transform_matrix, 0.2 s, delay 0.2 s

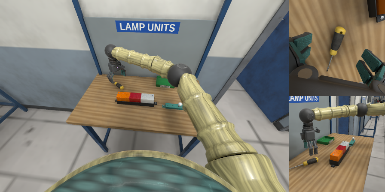R 820 300 98, 1 0 -100, -79 61 -1, 112. Camera 130 8 658, 68 7 -73, 10 -99 0
matrix: -0.607 -0.794 0.005 0.820 -0.794 0.607 -0.003 0.300 0.000 -0.006 -1.000 0.098; gripper: 0.112

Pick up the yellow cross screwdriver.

matrix: -0.607 -0.795 0.013 0.821 -0.795 0.607 -0.003 0.303 -0.005 -0.012 -1.000 0.056; gripper: 0.049
